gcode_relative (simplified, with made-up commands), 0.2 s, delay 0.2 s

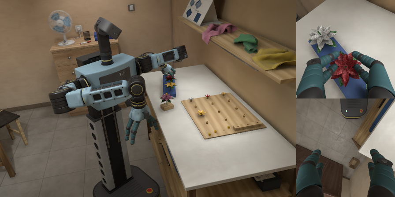R 504 -139 327, 0 0 -100, 0 100 0, 112, tips 19 -66 131, 19 66 131, -19 66 131, -19 -66 131. L -180 700 114, -7 60 -80, 99 12 0, 28, tips 19 22 130, 19 -22 131, -19 -28 131, -19 28 131. Base. Camera 1199 -626 956, -69 53 -48, 64 76 -8

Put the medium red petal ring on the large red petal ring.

T2 G91 G1 X5.6 Y-2.0 Z11.9 A-0.1 B0.0 C-1.0 S50.8
T2 M100 (thumb) 0.0 3.6 1.0
T2 M100 (index) 0.0 -3.4 1.0
T2 M100 (middle) 0.0 -3.1 0.1
T2 M100 (ring) 0.0 3.2 0.3
